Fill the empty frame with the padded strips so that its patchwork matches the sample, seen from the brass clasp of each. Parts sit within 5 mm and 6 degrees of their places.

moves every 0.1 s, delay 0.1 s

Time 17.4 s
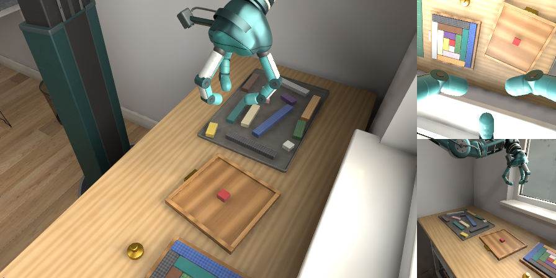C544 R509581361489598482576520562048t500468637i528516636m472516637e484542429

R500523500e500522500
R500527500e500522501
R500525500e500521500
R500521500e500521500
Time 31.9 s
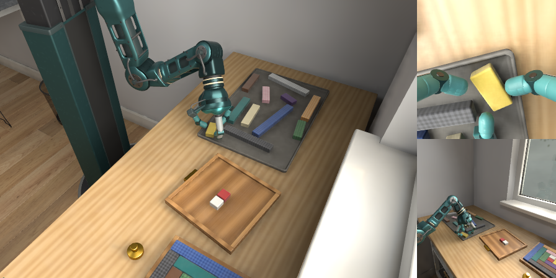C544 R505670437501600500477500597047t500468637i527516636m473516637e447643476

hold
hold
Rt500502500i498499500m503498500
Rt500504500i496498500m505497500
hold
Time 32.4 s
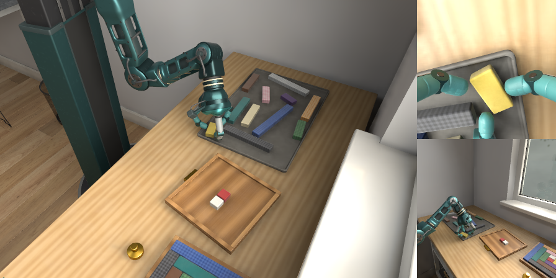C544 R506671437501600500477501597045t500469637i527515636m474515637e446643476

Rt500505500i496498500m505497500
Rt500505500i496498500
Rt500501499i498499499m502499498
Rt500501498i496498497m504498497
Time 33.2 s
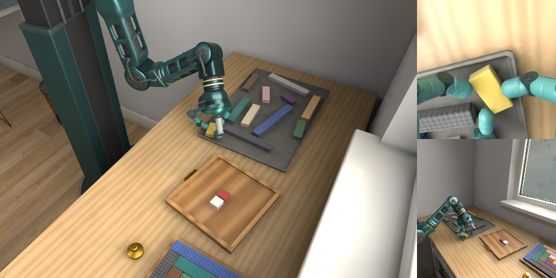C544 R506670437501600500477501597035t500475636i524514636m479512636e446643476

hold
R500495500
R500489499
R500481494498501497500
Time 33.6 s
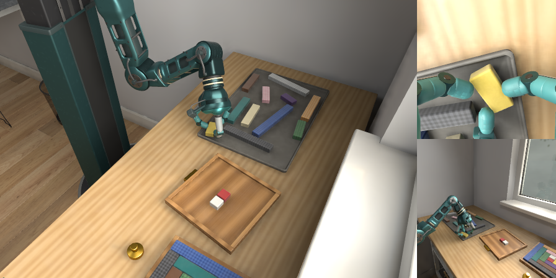C544 R506669437501600500477501597034t500475636i524514637m480511636e447643476

R499477487496503494500
R498478471492506489500
R498483456489509486500
R498488447491511489500
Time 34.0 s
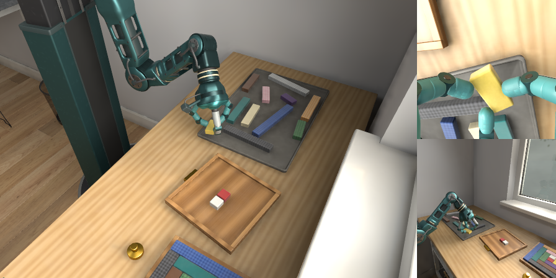C544 R505660428513599491484511598034t500475636i524514637m480511636e447643475

R499491443494512493500
R499494441496512496500
R499497440498512498500
R499500439500512499500
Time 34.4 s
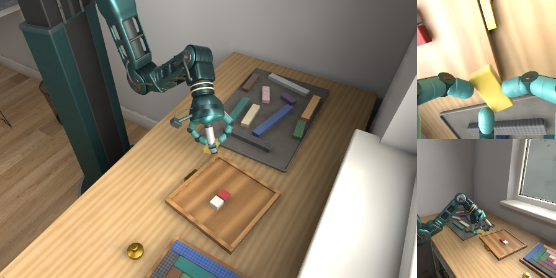C544 R505657403519596480502520598034t500475636i524514637m480511636e450641468

R499503441503511501500
R500507448506510502500
R500511458507508501500
R500513474505505501500
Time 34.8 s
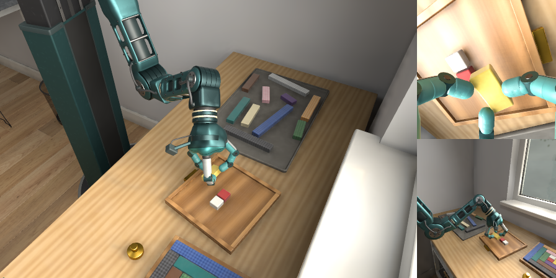C544 R504659380515598484517513598034t500475636i524514637m480511636e459635453

R500512488503502501500
R500507497
hold
hold
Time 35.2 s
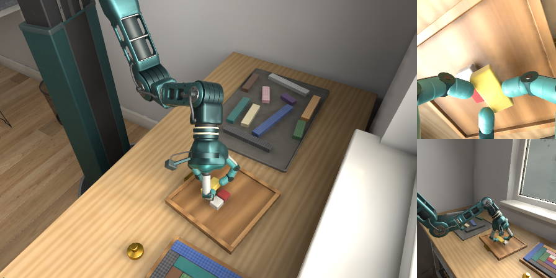C544 R504663375514598488520509598034t500475636i524514637m480511636e461631447

hold
R500507499500502500500
R500513499501503499500
R501513499
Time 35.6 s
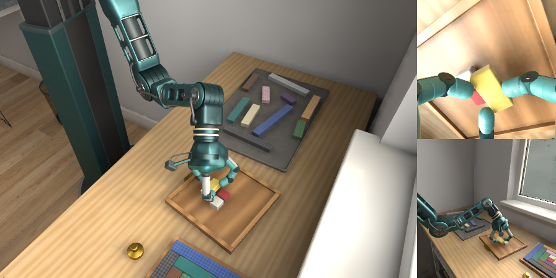C544 R504665375514598488522509597034t500476636i524514637m480511636e461632447

R501509499501500500500
R501506499
hold
R500501500t500499500i496498498m500500499
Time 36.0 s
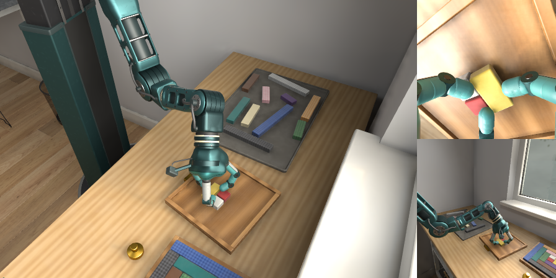C544 R504668374514598489522508597034t500476636i524514637m480511636e460632447

Rt500495500i500500499m496503500
Rt500493501i503502500m493504501
Rt500493501i504502500m492504501
Rt500496501
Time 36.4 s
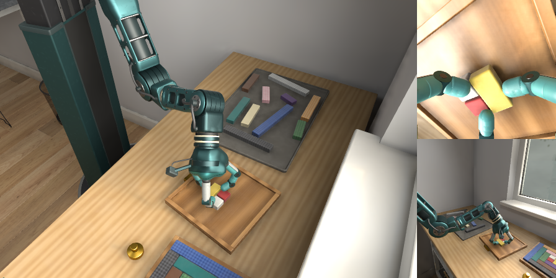C544 R504668374514598489522508597042t500471636i525515636m476514636e460632447

Rm498501500
Rt500498501
hold
hold
R500492500
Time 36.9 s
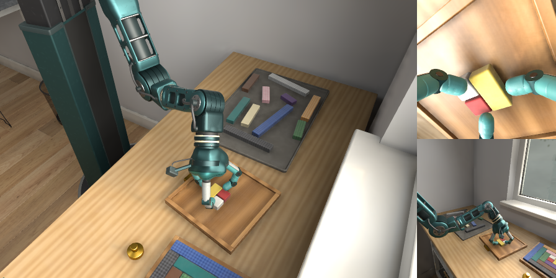C544 R504668374514598489522508597048t500468636i528516636m472516636e460632447

R502484502
R509481513496496499500t500501500
R518482528492490499500
R526485542491485499500
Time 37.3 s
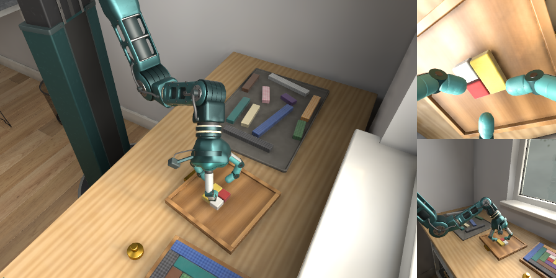C544 R507662378516598485518512598048t500467637i528516636m473516636e461632448

R531487549491483498500
R533491551492481497500
R534494552494480497500
R535496552496480498500
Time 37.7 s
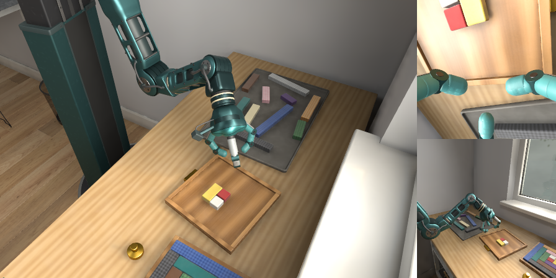C544 R521657399523595478493525597048t500468637i528516636m473516636e459637461

R535497553498480499500
R535497553499480500500
R534498552499480500500
R535500552499481500500
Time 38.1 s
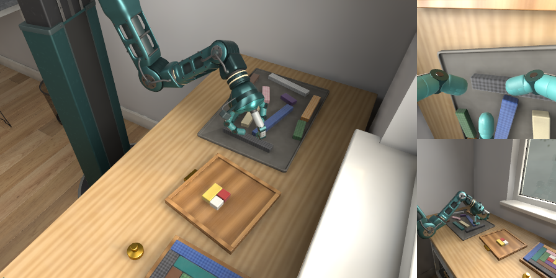C544 R536655421530594482465528589048t500468637i528516636m473516636e459639469

R535501552499481500500
R535501552499480501500
R535502552499480502500
R535503552500480505500
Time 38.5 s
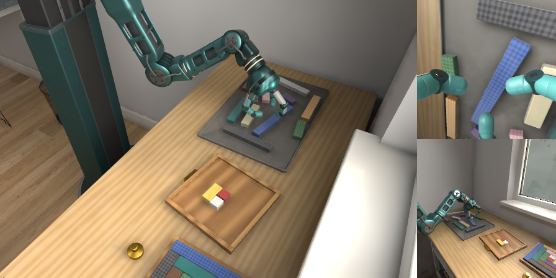C544 R551656444533594489441530575048t500468637i528516636m473516636e464638475

R535504551500480508500
R535506550501481512500
R535508549501482516500
R530510542501484517500
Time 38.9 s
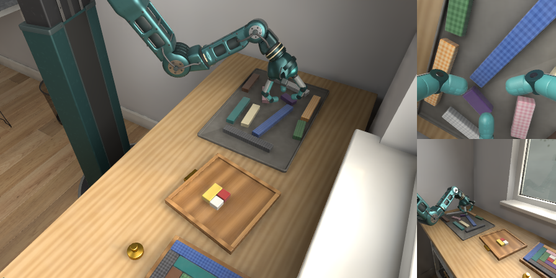C544 R566658466520598497418519555048t500468637i528516636m473516636e477632479

R524511533501487515500
R514512519501492510500
R506511509501497505500
R501507502
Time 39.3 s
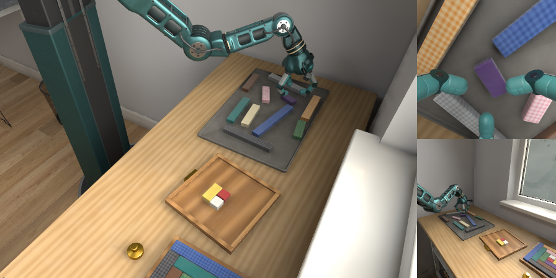C544 R574664478500600499409501540048t500468637i528516636m473516636e493619484

hold
hold
R500500499500500500500
hold
R500501500
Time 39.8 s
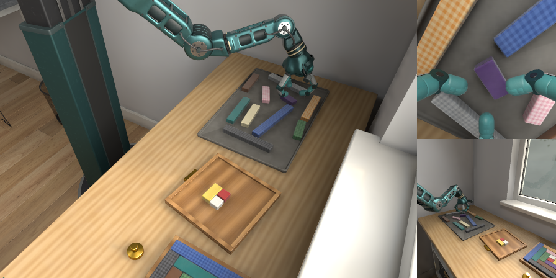C544 R575665479500600500409500540048t500468637i528516636m473516636e493619484

R499507499
R498513498
R498513498
R499510499
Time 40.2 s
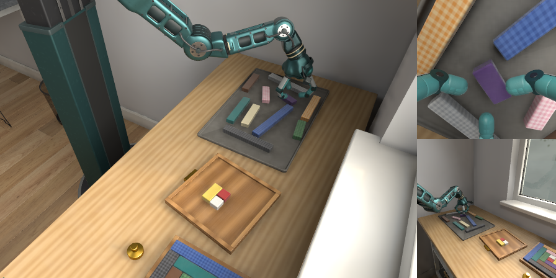C544 R574667478500600500409500540048t500468637i528516636m473516636e493619484

R500506500
R500504500
hold
hold
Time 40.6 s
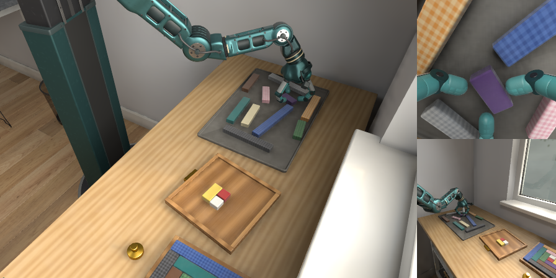C544 R574671478500600500409500540048t500468637i528516636m473516636e492620483

Rt500502500i498499500m502499500
Rt500504500i496498500m504498500
Rm504498500
Rt500505500i496498500m504498500
Rt500505500i496498500m504498500
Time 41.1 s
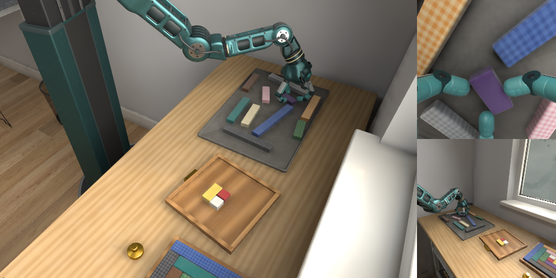C544 R574671478500600500409500540041t500471637i525515636m475514636e492620484

Rt500500499i499500500m501500500
Rt500501498i497498498m503498498
Rt500502498i496498497m504498497
Ri495497497
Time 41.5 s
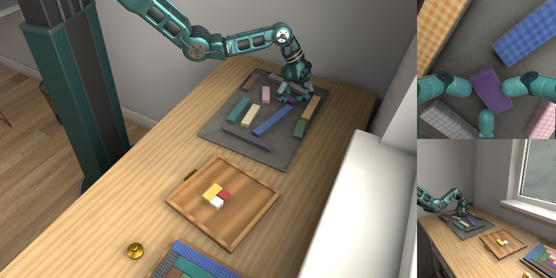C544 R574671478500600500409500540038t500473636i524514637m477513637e492620484

Rt500503499m504498498
hold
hold
R500494500
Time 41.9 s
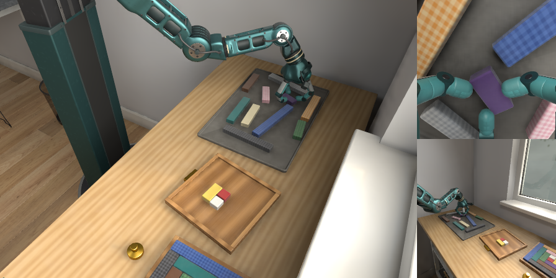C544 R574671478500600500409500540036t500474636i524514636m479512635e492620484

R500488500501500499500
R501482500504505498500
R501479500509513498500
R502480499517524497500
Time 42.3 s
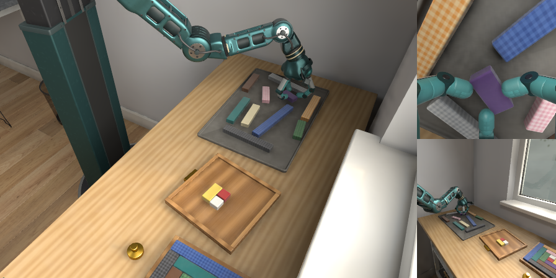C544 R574666478501600502410500543035t500474636i524514636m479512635e492620483

R502484497524533497500
R503488494526538497500
R504488491525540498500
R504489487524541499500
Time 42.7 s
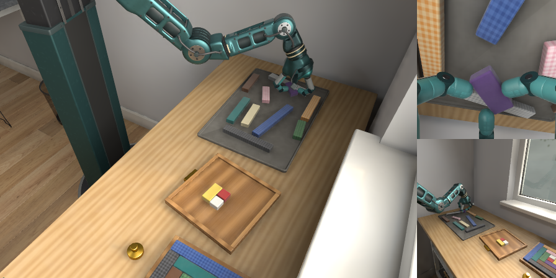C544 R575659478514594530437485576035t500474636i524514636m479512635e493619478

R505489484523541499500
R505489479521542500500
R505489474520542500500
R504490469519542500500
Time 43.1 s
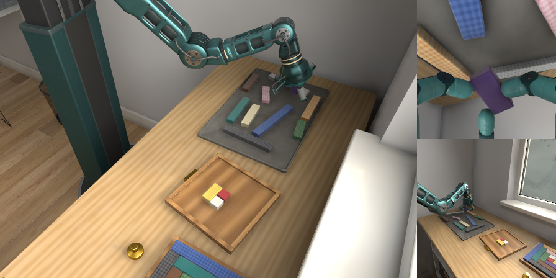C544 R578654471540581543490457590035t500474636i524514636m479512635e491620472

R503492465518542500500
R501494461516542500500
R498495458515541500500
R495496457513541499500
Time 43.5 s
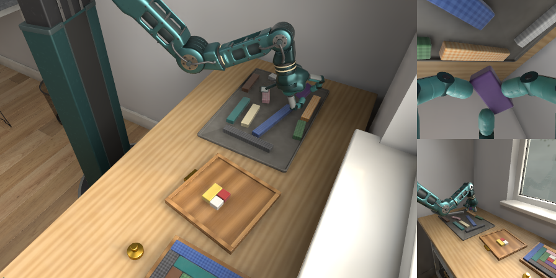C544 R580650456565570530540435565035t500474636i524514636m479512635e490620466

R493496455512541499500
R490497454511540498500
R487497453510540497500
R484498453510540497500
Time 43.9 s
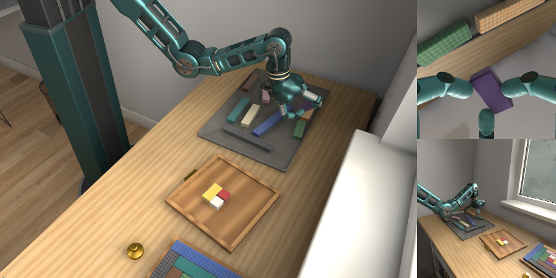C544 R577648436576565499564426519035t500474636i524514636m479512635e487621461

R482498453510539497500
R478498454509539496500
R476499455508539495500
R473499458508540494500
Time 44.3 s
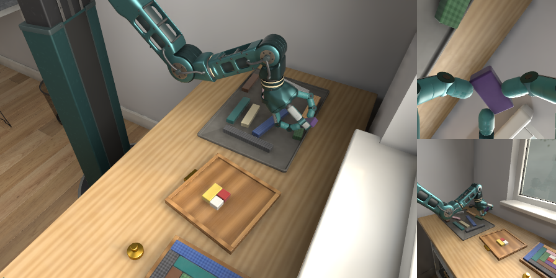C544 R569647415568564465557423470035t500474636i524514636m479512635e484622456

R471500460508540493500
R469500462508540492500
R467501464508540492500
R466502468509540491500
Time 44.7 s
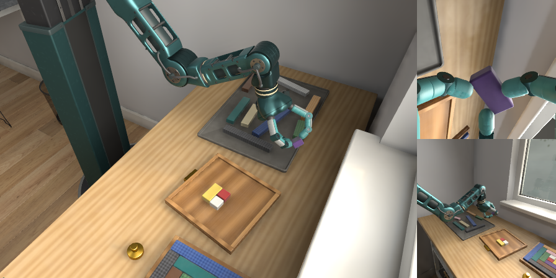C544 R556647397546564438521425437035t500474636i524514636m479512635e481623452

R465503471510541489500
R465504475510542488500
R465505479510542488500
R466507484511541487500
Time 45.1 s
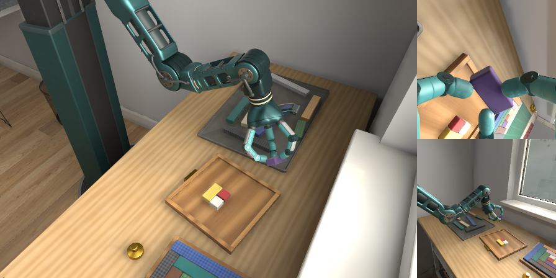C544 R540648384515569429468436430035t500474636i524514636m479512635e477624448

R467509488513542485500
R470511493514541485500
R474512497515541485500
R477512501516541484500
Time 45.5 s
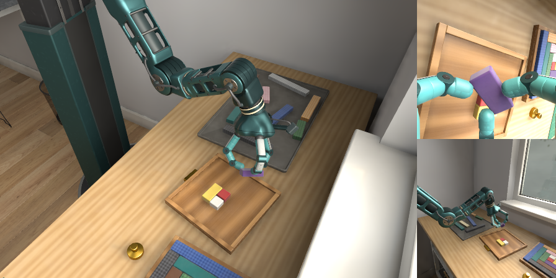C544 R525653379490581443420459456035t500474636i524514636m479512635e472625445

R480513504517540484500
R484514507516535487500
R489514508515528489500
R494514506510518493500
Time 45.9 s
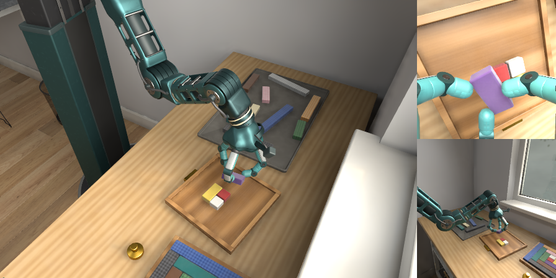C544 R516659381484595473401485503035t500474636i524514636m479512635e467626443

R496512504505510497500
R498508502502504499500
hold
hold
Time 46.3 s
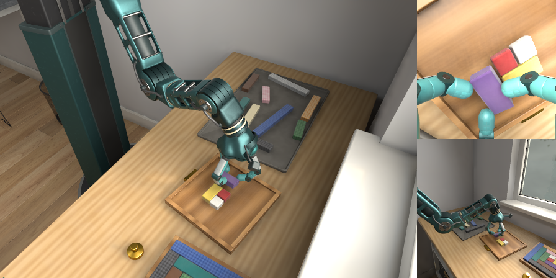C544 R514664383487598485403490520035t500474636i524514636m479512635e465628443

hold
R500506500500501500500
R500513500501501500500
R499513500501501500500
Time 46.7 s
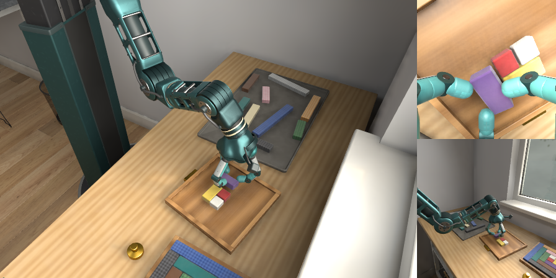C544 R514666383487598486403490521035t500474636i524514636m479512635e465628443

R499509499
R499506499
R499503499i495497498
Rt500500499i497498499m501500500
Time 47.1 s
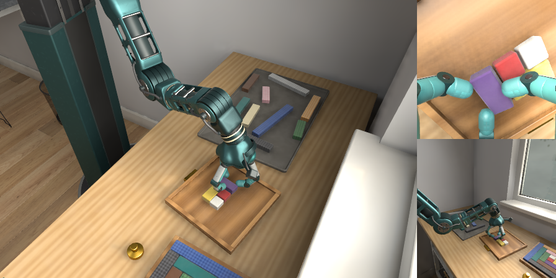C544 R514669383487598486403490522035t500474636i524514636m479512635e464628444

Rt500496500i501501500m496502501
Rt500494501i504502501m494504501
Rt500494501m493504501
Ri504502501
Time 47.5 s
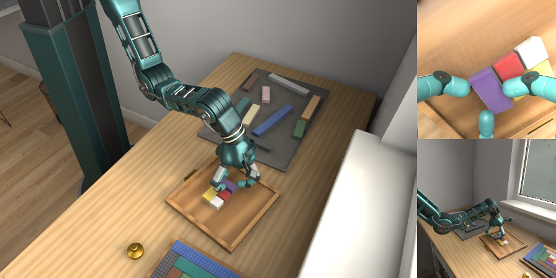C544 R514669383487598486403490522042t500470636i525514636m475514636e464629444

Rt500499500i504502501m498501500
hold
hold
Ri502501501
R500499500
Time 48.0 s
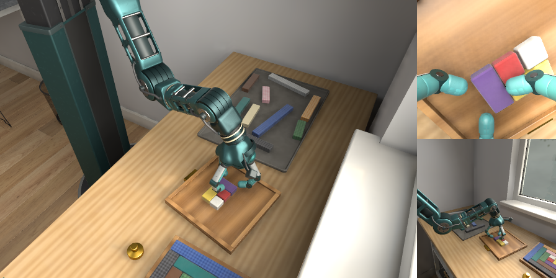C544 R514669383487598486403490522048t500468636i528516636m472516636e464629444

R500493500
R500485499499498501500
R502480494495491505500i499499500
R503479490490482510500
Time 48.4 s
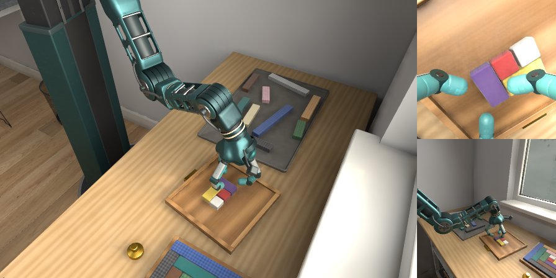C544 R514665382486598484402489519049t500468636i529517637m472516636e464628443

R505481488487472516500
R508483487485466520500
R511485489486463521500
R514486492488461521500
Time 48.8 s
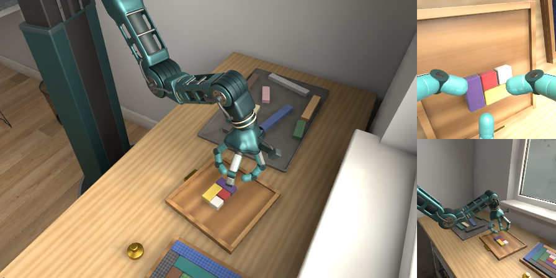C544 R516657376476587458408466482048t500468636i528516637m472516636e470624442

R517487496490461522500
R521488498491461521500
R525491502493460520500
R528492505494460519500
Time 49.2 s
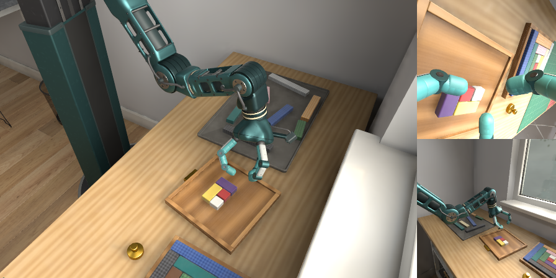C544 R524651374483572433446436445048t500468636i528516637m472516636e477621443

R531493508495460518500
R534494511495459517500
R535497515496460516500
R535498518496460516500
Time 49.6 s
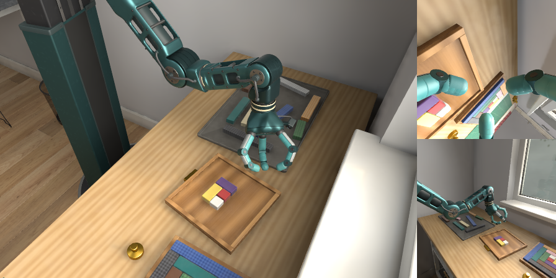C544 R538648377509566425503425434048t500468636i528516637m472516636e482618445

R536499522496460515500
R535501525497461514500
R534501527497461514500
R533502529497461513500
